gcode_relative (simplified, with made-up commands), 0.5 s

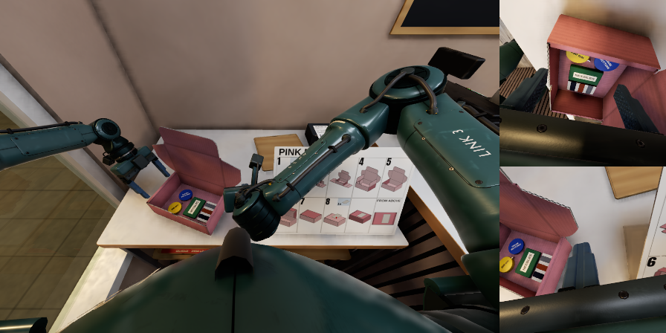R 390 -10 187, 74 7 -66, 8 -100 -1, 0. L 474 292 121, -20 -39 -90, 91 -42 -2, 88. Base. Head -4 47. Camera 109 -5 577, 68 -4 -73, -6 -100 0

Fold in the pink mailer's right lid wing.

T1 G91 G1 X67.7 Y-5.5 Z-29.5 A0.5 B-6.4 C0.1 S0.4
T2 G91 G1 X20.4 Y13.8 Z-36.6 A-0.1 B-0.5 C0.0 S87.6
